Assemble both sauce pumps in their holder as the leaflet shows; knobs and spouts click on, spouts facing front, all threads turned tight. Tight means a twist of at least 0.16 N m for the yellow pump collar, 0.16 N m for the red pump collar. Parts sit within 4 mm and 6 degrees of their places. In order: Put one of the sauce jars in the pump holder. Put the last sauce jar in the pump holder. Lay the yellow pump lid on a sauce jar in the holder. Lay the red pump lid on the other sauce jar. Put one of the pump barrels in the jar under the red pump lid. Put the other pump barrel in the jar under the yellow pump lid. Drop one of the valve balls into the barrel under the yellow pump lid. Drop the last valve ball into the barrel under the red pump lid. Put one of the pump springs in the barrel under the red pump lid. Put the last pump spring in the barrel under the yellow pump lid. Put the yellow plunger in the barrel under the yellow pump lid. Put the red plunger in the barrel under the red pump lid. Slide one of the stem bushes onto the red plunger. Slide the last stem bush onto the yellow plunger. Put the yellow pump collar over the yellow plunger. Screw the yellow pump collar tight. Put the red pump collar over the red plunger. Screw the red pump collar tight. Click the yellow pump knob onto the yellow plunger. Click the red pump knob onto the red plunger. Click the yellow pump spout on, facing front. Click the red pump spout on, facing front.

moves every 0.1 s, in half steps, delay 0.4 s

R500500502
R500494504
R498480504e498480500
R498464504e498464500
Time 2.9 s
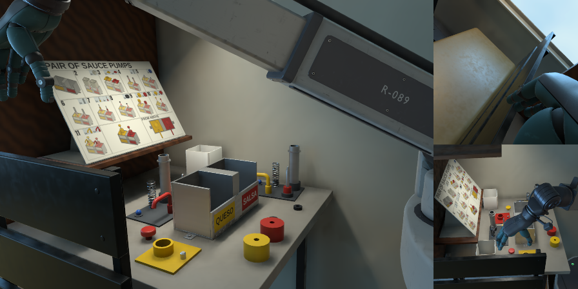C512 R425507377501600500409501542093t515490622i521603619m504605623r487605619l472601598e474467371

R500454502e500454500
R500450502e498450498
R500448502e498448498
R498456504e498454500
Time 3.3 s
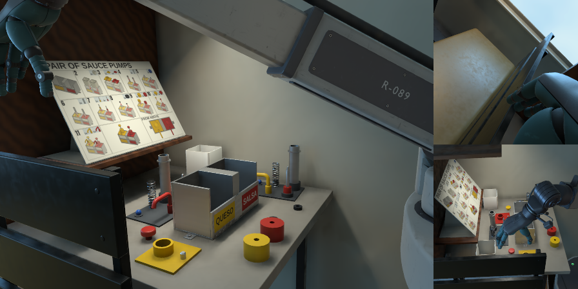C512 R425502377501600500409501542093t515490622i521603619m504605623r487605619l472601598e474462371

R498468504e498468500
R500484504
hold
hold
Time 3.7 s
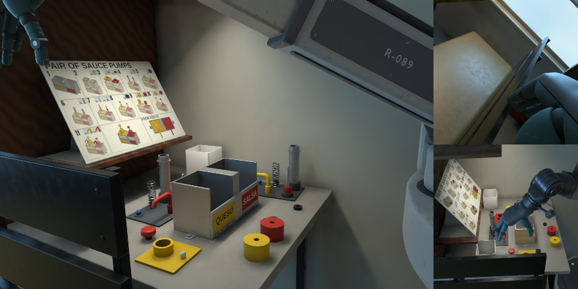C512 R425491377501600500409501542093t515490622i521603619m504605623r487605619l472601598e474452371

R498498502
hold
hold
hold
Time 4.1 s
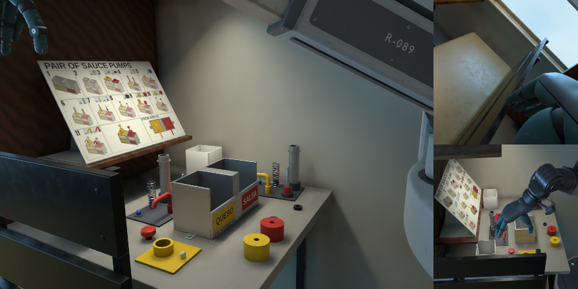C512 R425489377501600500409501542093t515490622i521603619m504605623r487605619l472601598e474450371

Ri501500500m501500500r500487503l500496502
Ri502500500r500461499l501477507
Ri502500500m502500500r502436478l506450499
Rr503444462l509442479
Rr503467462l508456468
Rr501489477l505480475
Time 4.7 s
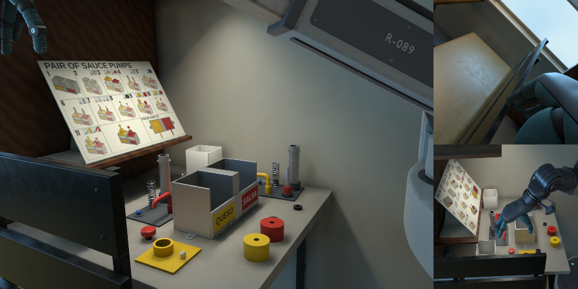C512 R425489377501600500409501542093t515490622i522603619m505605623r487589623l472594602e474450371

Rr501497491l502495490
Rr501499496l502498497
Rl502499497 B494502500
B482506500
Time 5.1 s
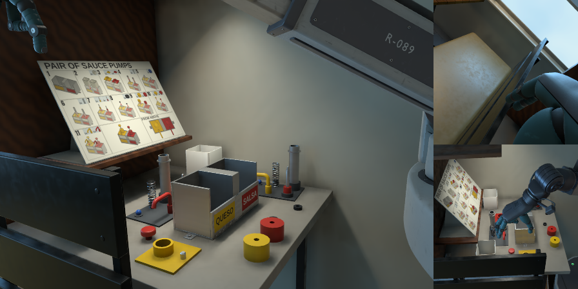C512 R425489377501600500409501542093t515490622i523603619m506605623r491532582l480534577e474450371

B469511500
Rl501500499 B457515501
Rl501500499 B449517501
B446518501
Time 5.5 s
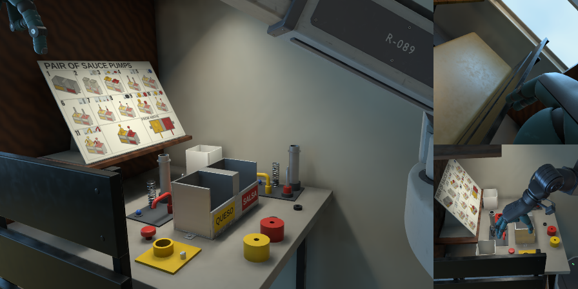C512 R426490376501600499409501542093t515490622i523603619m506605623r492531578l481532573e477450368

B448518500
Rl501501499 B452516500
B462513501
B475509501
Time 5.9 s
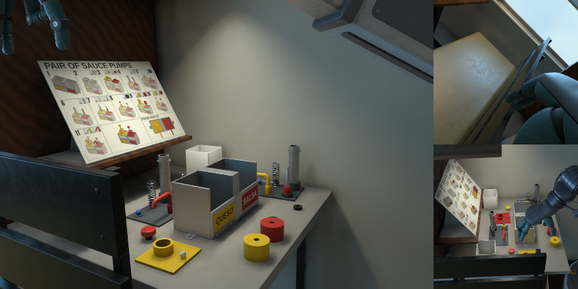C512 R443489359501600500409501541093t515490622i523603619m506605623r492531578l481532572e493450353

B489504500
hold
hold
hold
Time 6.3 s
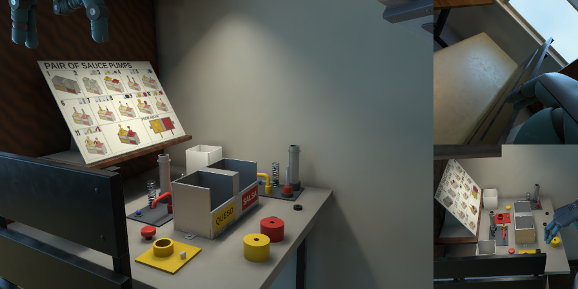C512 R457489346500600500409500541093t515490622i523603619m506605623r492531578l482533571e505450341

hold
hold
hold
hold
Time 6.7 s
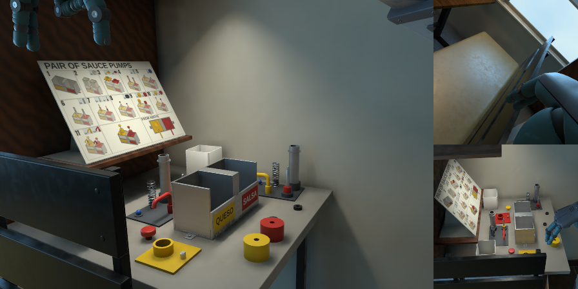C512 R456489347501600500409501541093t515490622i523603619m506605623r492531578l482533571e506450340

R497494512t500503500i500498501m500497500
R495494527500500502500t500507500i500494502m500493500
R488516554t500510500i500492503m500490500
R482542578502498504500t500511500i500490503m500489500
R478556593503498506500t500511500i500490502m500489500
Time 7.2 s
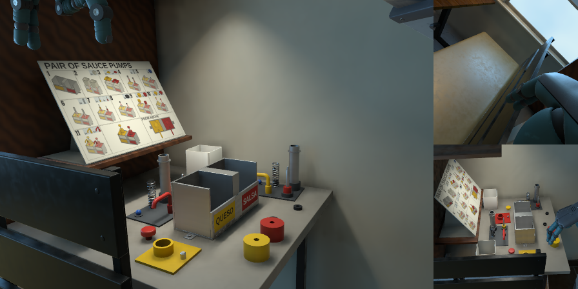C512 R457489346501600500409501541093t515490622i523603619m506605623r492531578l482533571e506450340

R476562599503498506500t500511500i500489501m500489500
R477564601503498508500t500510500i500489501m500489500
R477564603503498508500t500507500i500489500m500489500
R477564603503498506500t500506500i500489500m500489500
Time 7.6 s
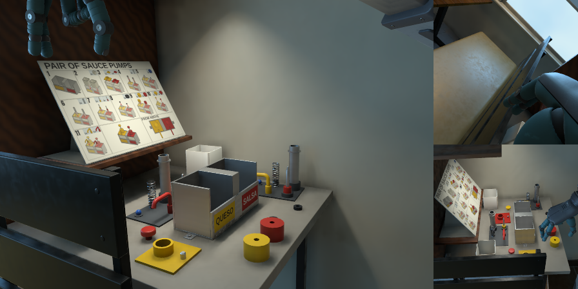C512 R454495359498600501409498541076t515502622i523593622m506593623r492531578l482533571e504456353

R477562603503500506500t500505500i500491500m500489500
R477562601503500508500t500506500i500491500m500489500
R476562599505498508500t500507500m500495500
R477562601505498506500t500508500i500494500m500496500
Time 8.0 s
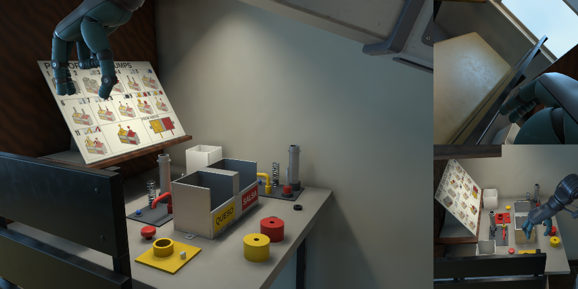C512 R449507378494600502408494539054t515512622i523581623m506581623r492531578l482533571e503466367

R477564601503498506500t500508500
R477564603503498508500t500504500
R479562601503500508500t500505500
R480560595503500506500t500506498i500497499m500496499r500500499l501500499
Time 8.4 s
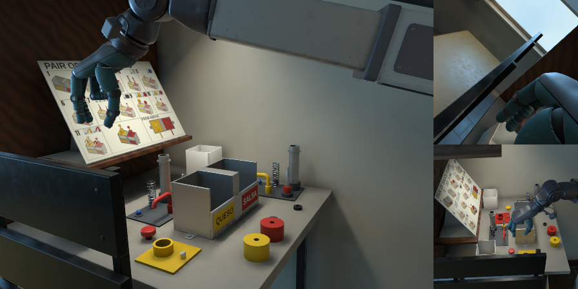C512 R443523403489599504408488538033t515521622i523569623m506568623r492531578l482533571e499483390

R481556585503498506500t500503500i501500500m500499500l501500500
R486546556i500501500
R493534527l500500501
R499520508
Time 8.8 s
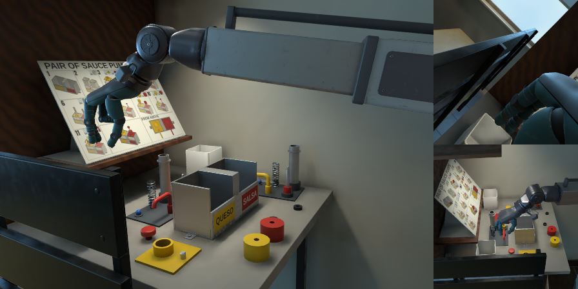C512 R438537425485599506408484537024t515527622i523566623m506567623r492531578l482533571e496496408

hold
hold
hold
R498502502
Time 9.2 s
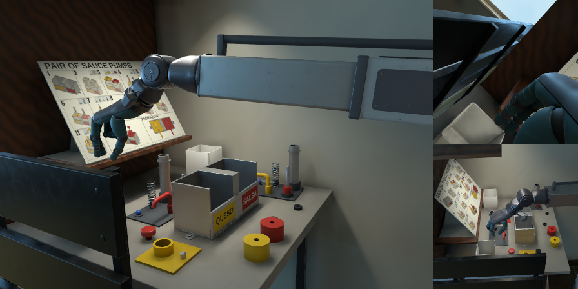C512 R436546435483598506408481536021t515529622i523566623m506565623r492531578l482532571e494503415

R494512501
R488542501
R484570502
R488566501
R494544501
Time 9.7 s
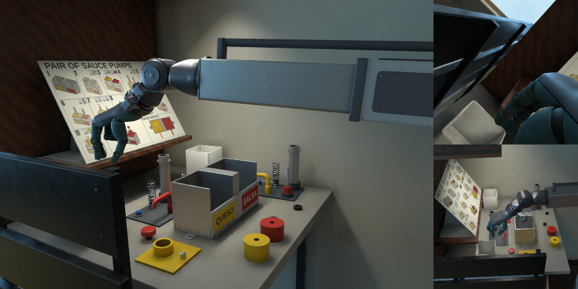C512 R436547435482598507408481536021t515529622i523566623m506565623r492531578l482532571e494504415

R498522500
hold
hold
hold
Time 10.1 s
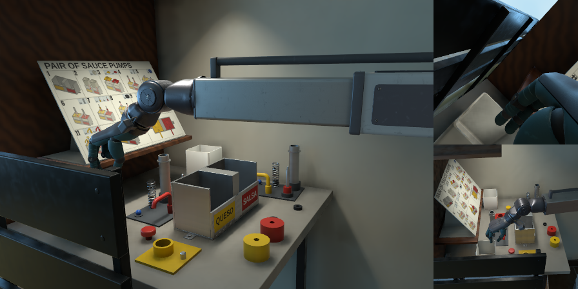C512 R433559435483598507408481536021t515529622i523566623m506565623r492531578l482532571e492515415

hold
R500520502
R500540502
R500548502
R500544502
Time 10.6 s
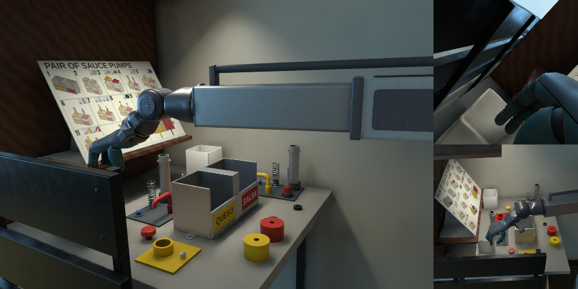C512 R433561435482598507408481536021t515529622i523566623m506565623r492531578l482532571e491516415

R500526502
hold
hold
hold
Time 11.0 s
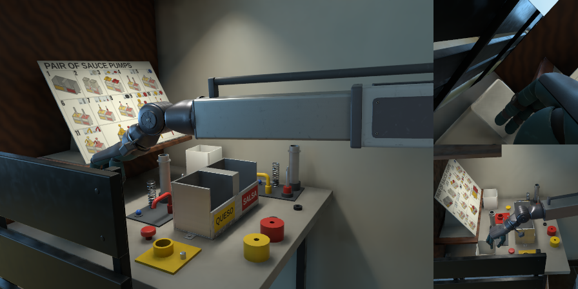C512 R433569435482598507408481536021t515529622i523566623m506565623r492531578l482532571e491522415

Rt500505500i500497500m500496500
Rt500506500i500495500m500495500
Rt500506500i500495500m500495500
Rt500505500i500495499m500495500
Rt500505500i500495499m500495500
Rt499505500m500495500
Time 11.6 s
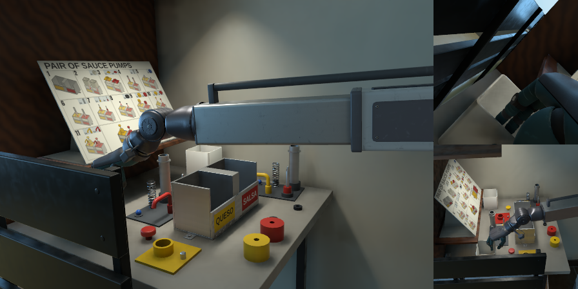C512 R433571435482598507409481536020t515530622i523566623m506565623r492531578l482532571e491525415

Rt499505500i500499500m500495500
Rt500505499i500497499m500495499
Rt501510496i499496499m500495498l501500500
Rt505530483i497484495m499485491r500499496l501499497
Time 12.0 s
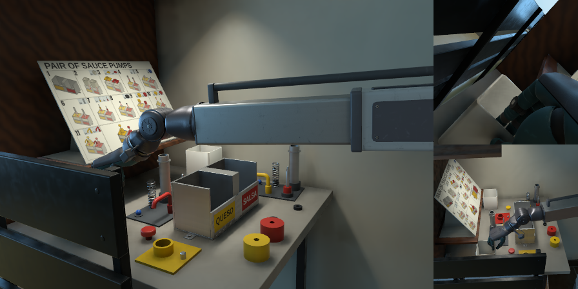C512 R433571435482598507409481536006t516537622i523559622m506558623r492531578l482532571e491525415

Rt509544465i495475489m498476483l502499496
Rt510547459i495472486m498473480r500499496
R504492502t510547459i495472486m498472480r500499496l502500496
R508476501r500499496l502499496
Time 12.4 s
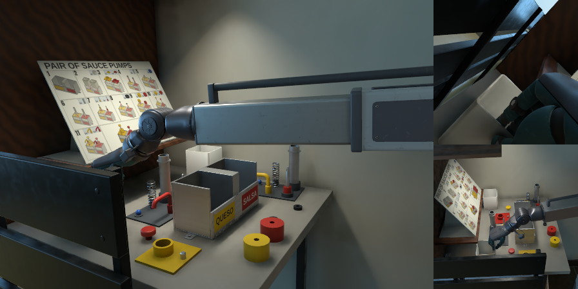C512 R433571435483598507408481536000t515541622i523557622m506554623r492531578l482532570e491525415

R533466505r500499496l501499496
R569462509r500499496l501499496
R575442508
R551406505r500499496l501500497
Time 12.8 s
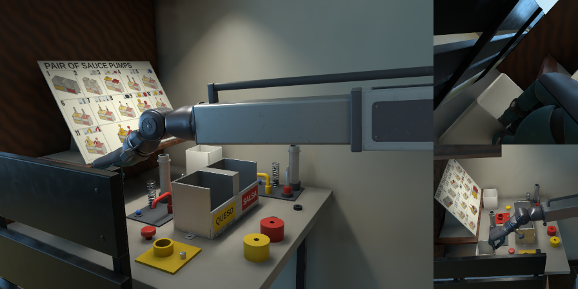C512 R433570435483598507408481536000t516543621i523556621m506553622r492530573l483531565e492523415

R541388506r500499496
R561394508500502500500
R587420509t509546460r499500497l500501499
R610450510500502500500
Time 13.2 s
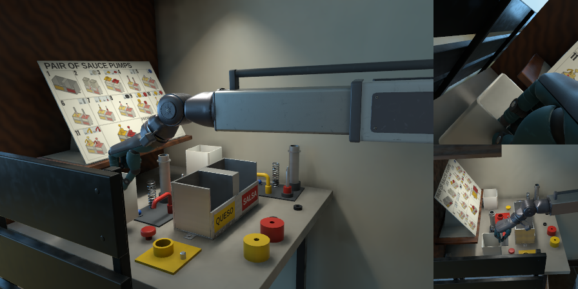C512 R445562436482598507409481536000t516543621i523555621m506553623r492529569l483530561e503517415

R622472513
R626484513500502500500r500500497l500500499
R624490513
R618494514500502498500
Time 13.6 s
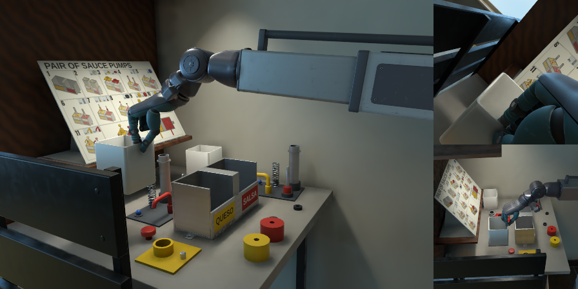C512 R458540437482598507409481536000t516543621i523555621m506553623r492528566l483530558e516499415

R596498512500502498500
R563504507
R531508505
hold
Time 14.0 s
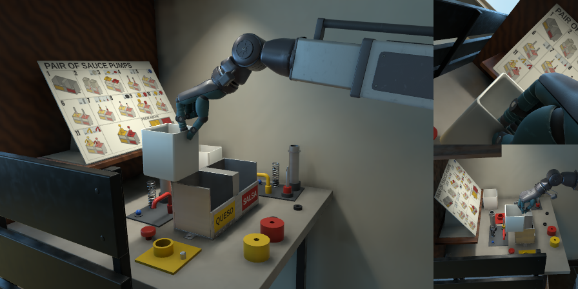C512 R489535440482598507410480538000t516543621i523555621m506553623r492528564l482530556e548495415

R500502502
hold
hold
hold
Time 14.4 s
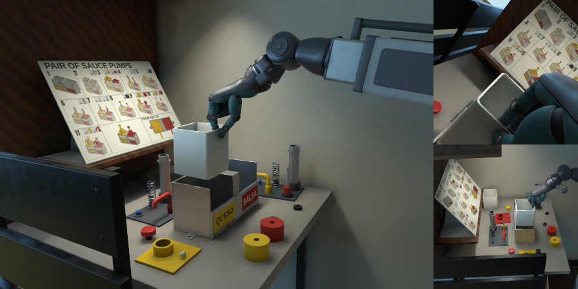C512 R501536441482598507410481538000t516543621i523555621m506553622r492528564l482530556e556496414

R498502502t508546461r500501499
R498506502500502498500
R498508502
R498508502498500498500
